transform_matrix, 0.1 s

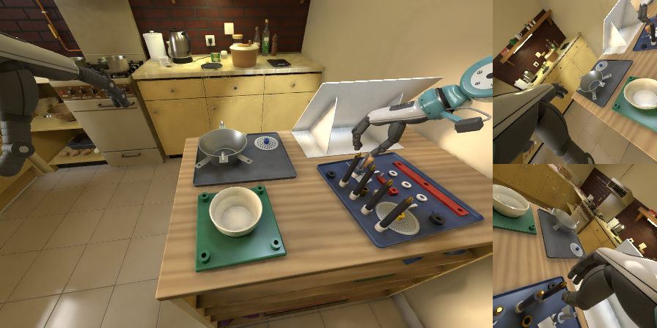R 566 -310 1015, 2 3 -100, 64 76 4, 24, tips 15 27 124, 24 67 126, 6 66 125. L 383 238 1162, 0 0 -100, -99 14 0, 96, tips 15 37 106, 21 -130 107, 4 -131 108. Base. Camera 180 3 1299, 74 2 -67, 3 -100 0
right matrix: -0.765 0.643 0.024 0.566 0.644 0.765 0.027 -0.310 -0.001 0.036 -0.999 1.015; gripper: 0.024; thumb: 0.015 0.027 0.124; index: 0.024 0.067 0.126; middle: 0.006 0.066 0.125
left matrix: -0.142 -0.990 0.001 0.383 -0.990 0.142 0.005 0.238 -0.005 0.000 -1.000 1.162; gripper: 0.096; thumb: 0.015 0.037 0.106; index: 0.021 -0.130 0.107; middle: 0.004 -0.131 0.108
base: 0.000 0.000 0.000

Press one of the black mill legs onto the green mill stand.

right matrix: -0.765 0.644 0.024 0.566 0.644 0.764 0.027 -0.301 -0.001 0.036 -0.999 0.997; index: 0.024 0.067 0.125; middle: 0.006 0.065 0.125
